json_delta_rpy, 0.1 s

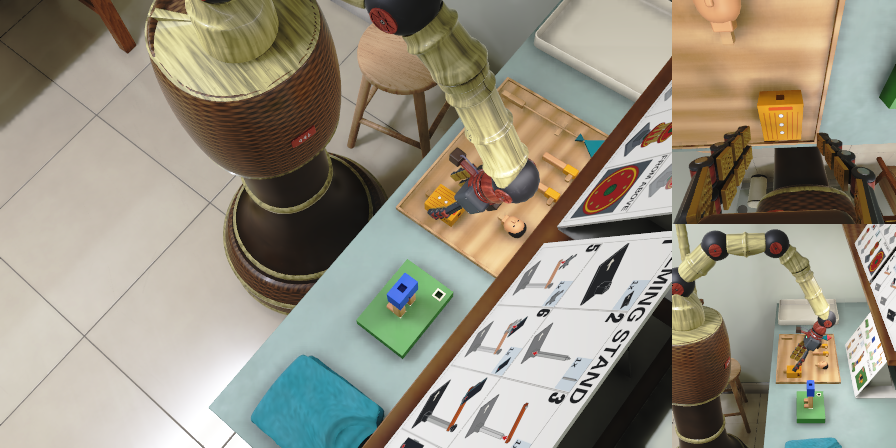R 477 168 81, -50 -12 -86, 23 -97 0, 82. Base. Camera 1010 -303 1541, -39 16 -91, 59 80 -12

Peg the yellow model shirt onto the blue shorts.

{"arm": {"position": {"x": -0.1, "y": 0.8, "z": -10.7}}}
